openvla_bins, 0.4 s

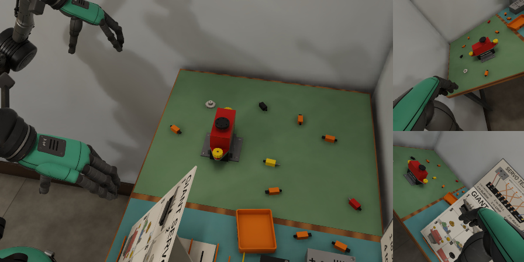R -203 93 734, 1 69 72, 99 -9 7, 96, tips 15 -12 123, 21 106 124, 4 106 125, -13 107 122, -28 104 102. L -253 -208 1068, 1 69 72, -99 9 -7, 96, tips 15 12 123, 21 -106 124, 4 -106 125, -13 -107 122, -28 -104 102. Base. Camera 1645, -1 -69 -72

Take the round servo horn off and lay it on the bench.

128 128 128 128 128 128 255 128 128 128 128 128 128 128 128 128 128 128 128 128 128 128 128 128 128 128 128 128 255 128 128 128 128 128 128 128 128 128 128 128 128 128 128 128 132 129 124
